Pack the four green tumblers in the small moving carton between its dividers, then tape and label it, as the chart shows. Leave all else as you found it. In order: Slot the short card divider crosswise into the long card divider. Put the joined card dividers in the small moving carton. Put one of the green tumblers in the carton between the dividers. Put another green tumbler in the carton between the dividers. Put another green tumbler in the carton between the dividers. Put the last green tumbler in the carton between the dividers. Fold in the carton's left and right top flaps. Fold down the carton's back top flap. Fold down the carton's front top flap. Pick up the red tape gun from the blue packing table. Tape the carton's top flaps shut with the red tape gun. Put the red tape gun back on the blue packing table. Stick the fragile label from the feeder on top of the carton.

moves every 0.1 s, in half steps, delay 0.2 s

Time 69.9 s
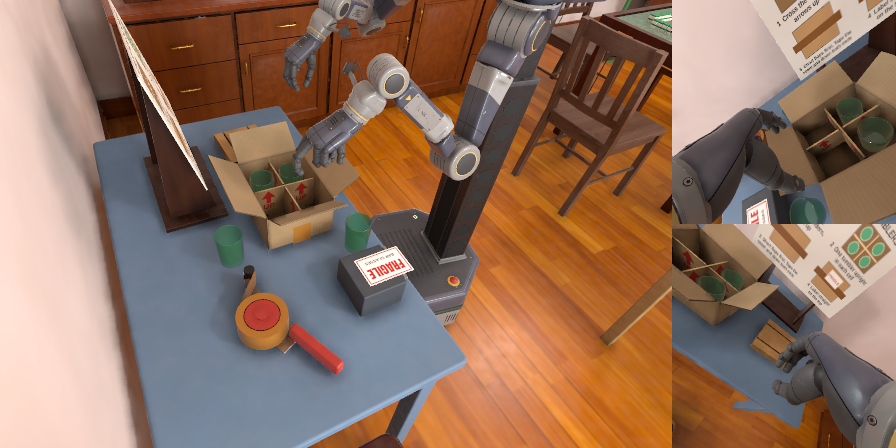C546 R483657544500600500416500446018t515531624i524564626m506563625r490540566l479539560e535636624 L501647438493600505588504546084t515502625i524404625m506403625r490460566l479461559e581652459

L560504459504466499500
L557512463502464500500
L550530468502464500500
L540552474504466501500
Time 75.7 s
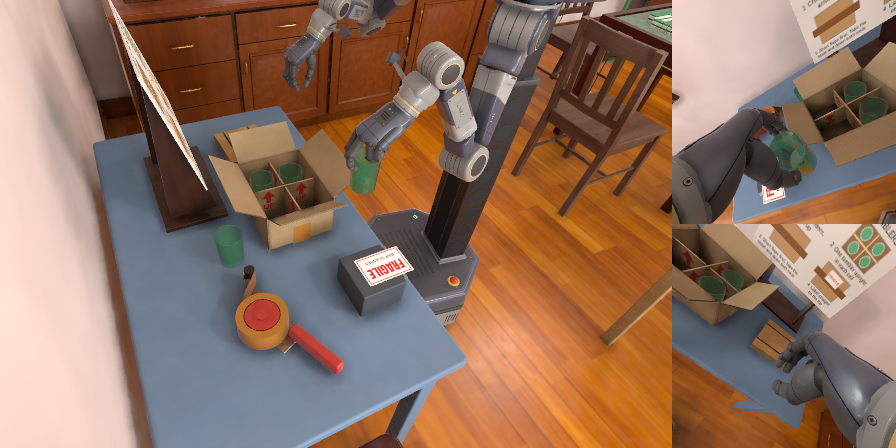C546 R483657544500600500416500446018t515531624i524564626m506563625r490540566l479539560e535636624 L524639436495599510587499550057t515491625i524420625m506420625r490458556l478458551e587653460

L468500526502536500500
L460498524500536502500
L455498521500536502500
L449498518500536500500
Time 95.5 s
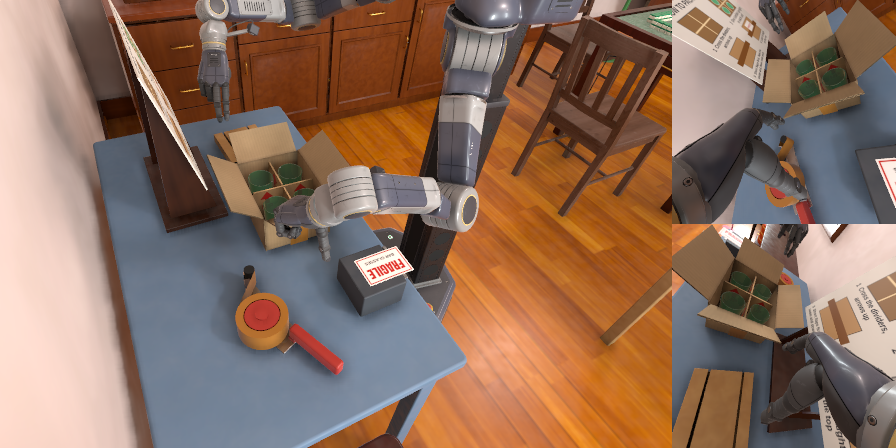C546 R433657509500600500512500401096t515488623i523602626m506606626r490540566l479539560e482620585 L494657391500600500574500433096t515512623i524394624m507394625r490460566l479461559e566643406

hold
hold
B497499500
B486497500
B470494501
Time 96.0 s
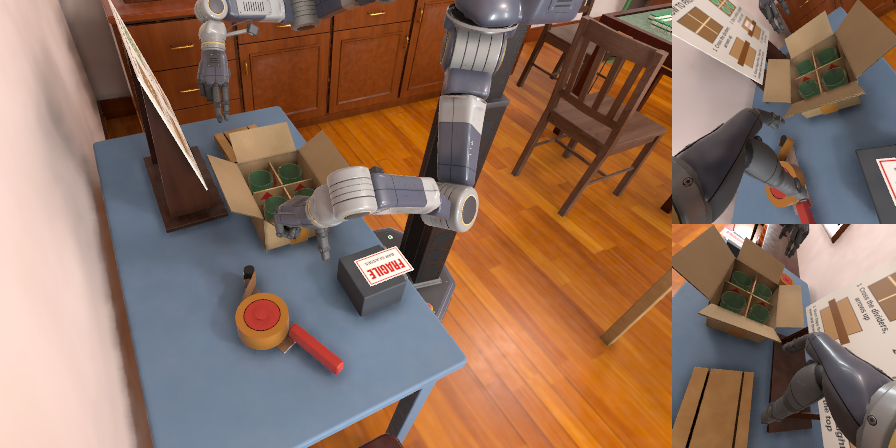C546 R433657509500600500513500401096t515488623i523602626m506606626r490540566l479539560e482620585 L494657391500600500574500433096t515512623i524394624m507394625r490460566l479461559e566643406

R509494506 L509494506 B456492501
B450490501
B452490501
B460492501
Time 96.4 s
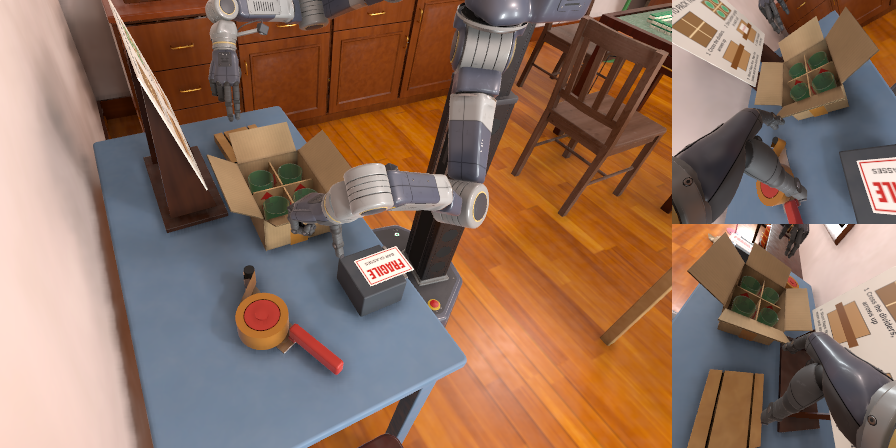C546 R443657513500600500513500401096t515488623i523602626m506606626r490540566l479539560e493620590 L503657396500600500574500433096t515512623i524394624m507394625r490460566l479461559e577644412

B474495501
hold
hold
hold
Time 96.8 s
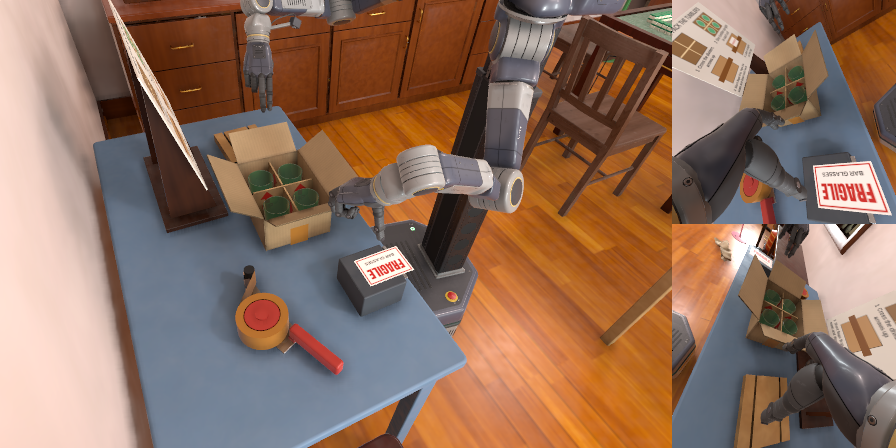C546 R460656523499600500513500401096t515488623i523602626m506606626r490540566l479539560e508620598 L522656406499600500574500433096t515512623i524394624m507394625r490460566l479461559e592643420

hold
hold
hold
hold
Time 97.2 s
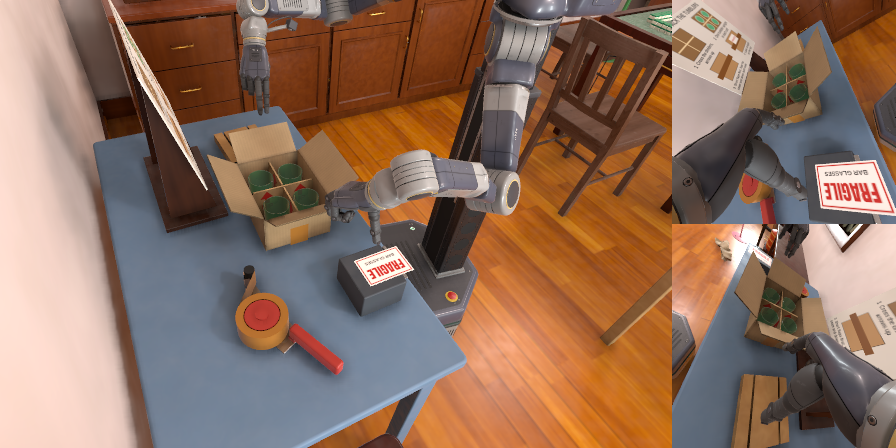C546 R458657521500600500513500401096t515488623i523602626m506606626r490540566l479539560e507620598 L519657404500600500574500433096t515512623i524394624m507394625r490460566l479461559e592643420

hold
hold
hold
hold
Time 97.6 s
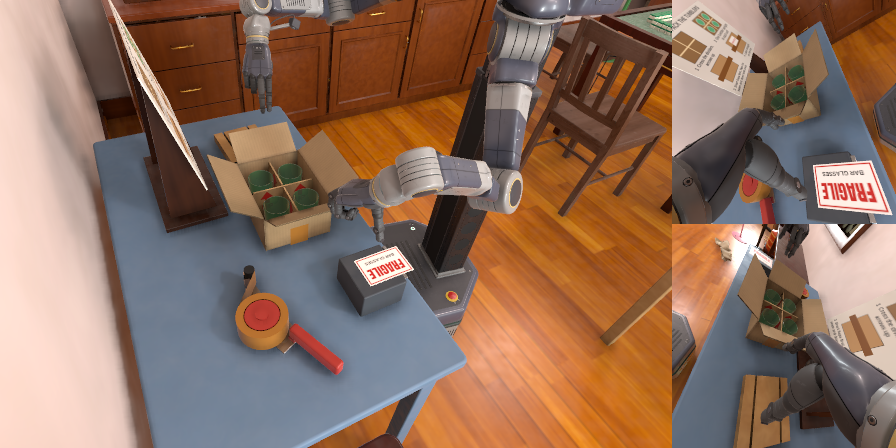C546 R459657522500600500513500401096t515488623i523602626m506606626r490540566l479539560e508620598 L520657405500600500574500433096t515512623i524394624m507394625r490460566l479461559e592643420

hold
hold
hold
hold
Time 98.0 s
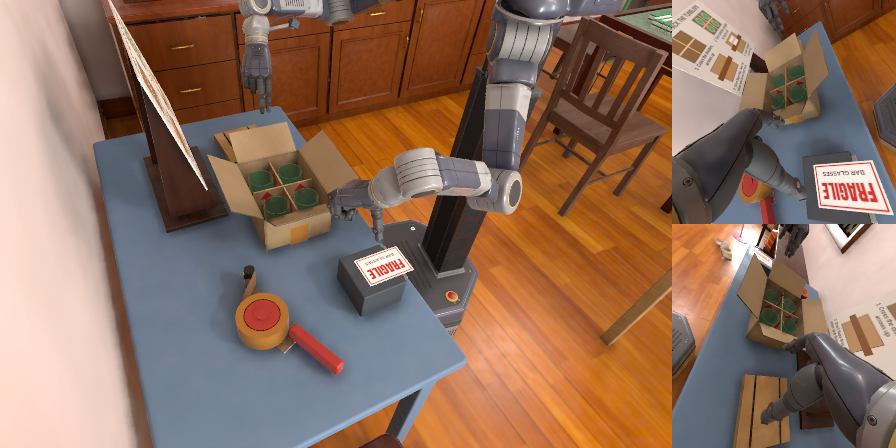C546 R459657522500600500513500401096t515488623i523602626m506606626r490540566l479539560e508620598 L520657405500600500574500433096t515512623i524394624m507394625r490460566l479461559e592643420

hold
hold
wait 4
R504532501500502500500 L492530498500504500500
R506560499500506500500 L482556500500506500500
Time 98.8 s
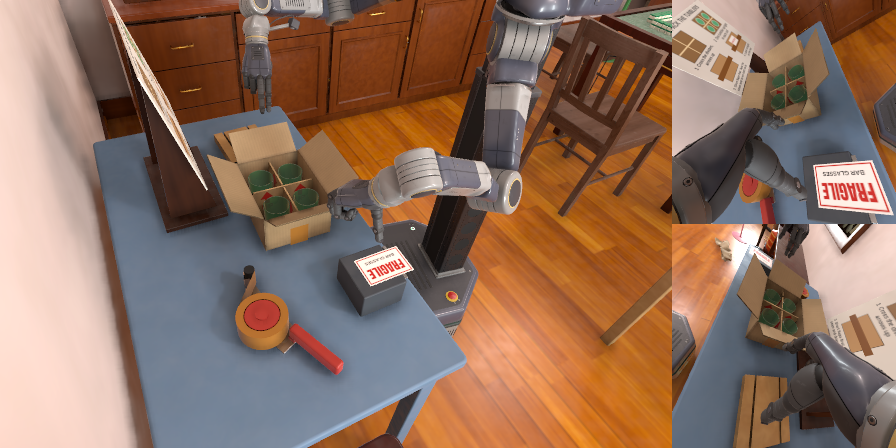C546 R459657522500600500513500401096t515488623i523602626m506606626r490540566l479539560e508620598 L520657405500600500574500433096t515512623i524394624m507394625r490460566l479461559e592643420

R514546481 L478544518
R522514462 L478514538
R526492452 L479494549
R529482451e485492485 L479484551
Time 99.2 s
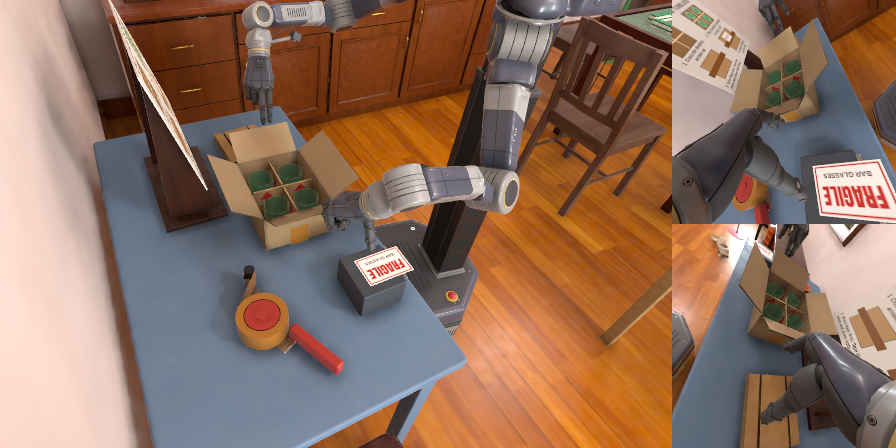C546 R460665520500600500511500401096t515488623i523602626m506606626r490540566l479539560e510625597 L517665406500600500572500431096t515512623i524394624m507394625r490460566l479461559e591645422

R530482447i501507498 L476486556i501496499m500495500
R530488445i501509497m503509498 L473492560i501494498m501493500
R528498445i501509497m503510498 L473500558i502494498m502493500
R528508445i501507497m503507499 L472508553m502496500
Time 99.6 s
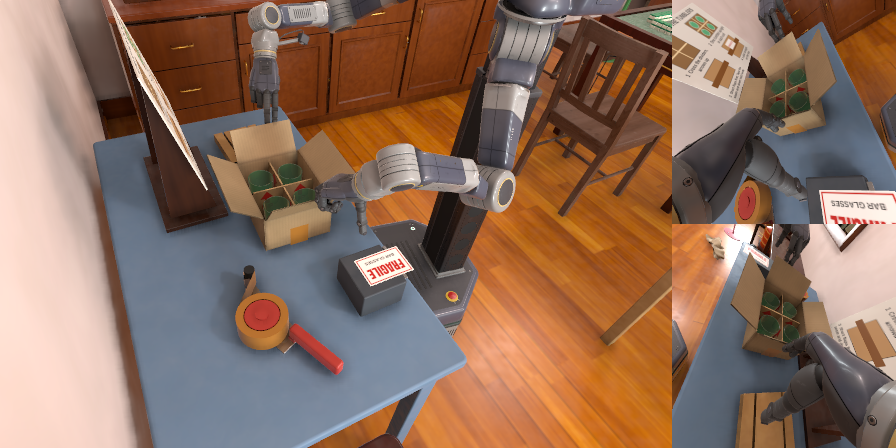C546 R465660511499600498509498400096t515488623i523600626m504599626r490540566l479539560e508624594 L512660415497600501573502432096t515512623i522398625m505398625r490460566l479461559e589646424

R528508447i500501500m502503500 L473502550i500499500m501498500
R529506451m501500500 L481504551m500501500
R528516457m499497501e491500474 L485514550m499502500
R524528462i501503499m499496501e497504477 L484524546m499502500
